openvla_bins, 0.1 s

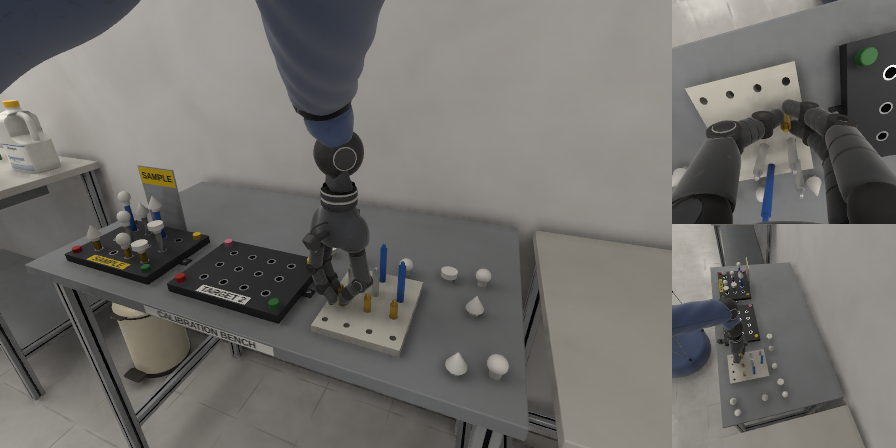R 7 126 665, 1 89 45, -77 -28 57, 0, tips 0 -11 176, 15 6 176, -15 16 178. Base. Camera 462, -2 -89 -45

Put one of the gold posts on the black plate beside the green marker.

123 118 124 129 122 125 0 128 128 128 128 128 128 128 128 128 128 128 128
